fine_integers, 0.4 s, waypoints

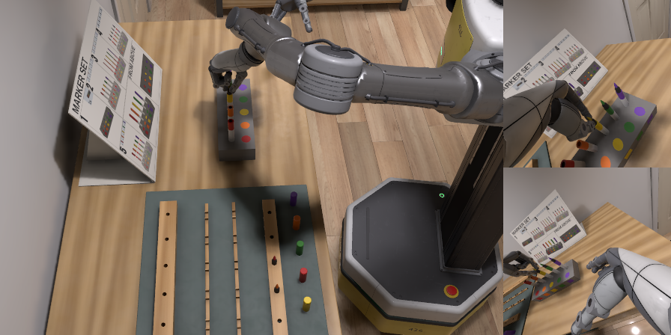R 525 -187 140, -2 90 -43, 91 -16 -38, 104, tips 9 -10 133, 25 112 135, 6 113 135, -11 113 131. L 653 64 139, 1 -1 -100, -98 19 -1, 0, tips 17 -42 133, 18 -60 135, 7 -48 71, -11 -45 63. Base. Camera 460 1104 1145, 8 -62 -78, -99 -13 0
52504,-18728,13971,-17433,-11416,-7053,10370,876,-998,13307,2484,11226,13491,647,11270,13534,-1136,11310,13134,65326,6386,13864,-19935,24223,-206,0,1726,-4214,13301,1788,-6041,13450,727,-4764,7116,-1071,-4474,6271,0,0,0

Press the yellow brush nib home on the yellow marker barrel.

52618,-18714,13921,-17443,-11417,-7043,10370,877,-993,13308,2491,11221,13493,655,11266,13535,-1140,11305,13136,65301,6466,13401,-19954,24236,-71,0,1780,-5390,12858,1969,-4884,13046,727,-4814,6816,-1070,-4547,6070,3,-6,3
